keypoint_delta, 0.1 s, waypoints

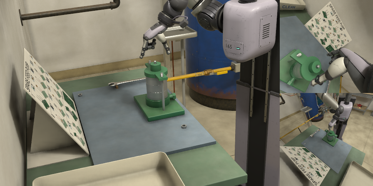R 18 428 1283, 1 100 8, -99 2 -15, 60, tips 13 -11 103, 13 87 104, 5 36 62, -8 33 55. Base. Camera 658, -3 41 91, 100 8 0

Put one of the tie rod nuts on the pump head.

R530500452476501487524499505t500519490i499486491m500500501r500500500 B500500500
